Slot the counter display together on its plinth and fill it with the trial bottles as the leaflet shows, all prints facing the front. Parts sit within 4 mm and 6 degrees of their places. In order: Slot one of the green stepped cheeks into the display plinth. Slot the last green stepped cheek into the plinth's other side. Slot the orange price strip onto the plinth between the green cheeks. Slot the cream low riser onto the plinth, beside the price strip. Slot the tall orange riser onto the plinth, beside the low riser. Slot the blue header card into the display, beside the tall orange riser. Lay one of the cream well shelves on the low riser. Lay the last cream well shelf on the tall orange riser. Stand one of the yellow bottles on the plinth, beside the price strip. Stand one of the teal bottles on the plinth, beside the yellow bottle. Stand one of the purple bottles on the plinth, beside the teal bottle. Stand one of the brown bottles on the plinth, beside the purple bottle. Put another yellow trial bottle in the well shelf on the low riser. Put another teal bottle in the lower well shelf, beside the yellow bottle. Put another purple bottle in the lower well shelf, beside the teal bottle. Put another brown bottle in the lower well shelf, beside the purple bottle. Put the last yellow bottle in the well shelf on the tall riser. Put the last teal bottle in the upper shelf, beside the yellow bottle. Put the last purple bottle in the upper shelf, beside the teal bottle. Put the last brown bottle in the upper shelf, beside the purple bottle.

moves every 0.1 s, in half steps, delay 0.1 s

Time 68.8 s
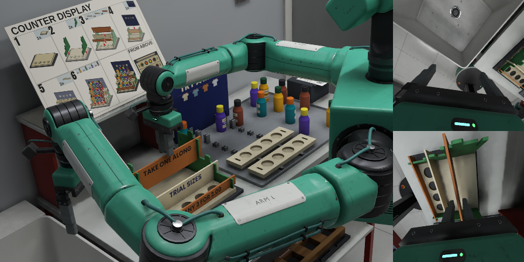C528 R459698599500600501428499569020e529653660 L425674494500600500531500595110e479641420

R552454602e570478563
R558458613499502499500e579482564 Le497498506
R560460617
R555462622
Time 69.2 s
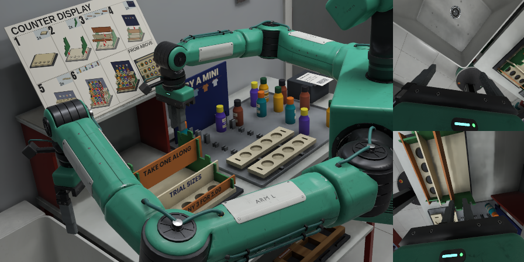C528 R469689619500600500428500570020e544648673 L426674494499600500532500595110e479641420

R548464623
R541468625e572488535
R533470628500500497500e564490528
R523472630e549490519
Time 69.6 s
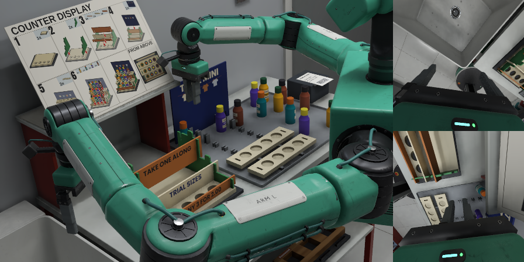C528 R480682646500600500428500570020e562647684 L426674494499600500531500595110e479641420

R510478631
R503480633500500500500
R499482629
R499486623
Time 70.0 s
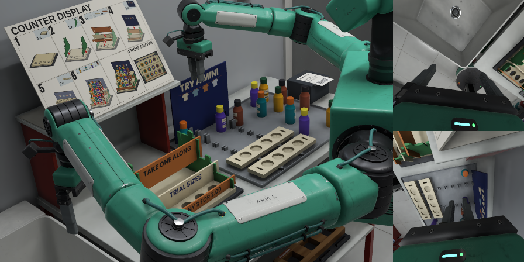C528 R483677675502600499428502570020e571645687 L426674494499600500531500595110e479641420

R498494603e484490496
R496504576e487492496
R495516540 Le497504503
R499526513
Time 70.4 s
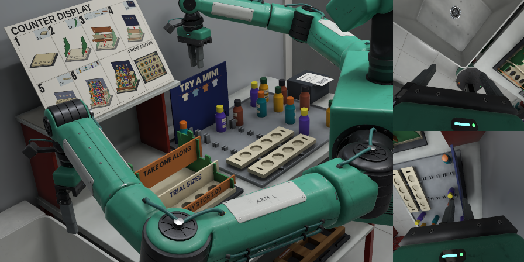C528 R482676698502600498428502570020e571644687 L426674494499600500531500595110e479640420

R500520500
hold
R503498497500500500500
R503498497
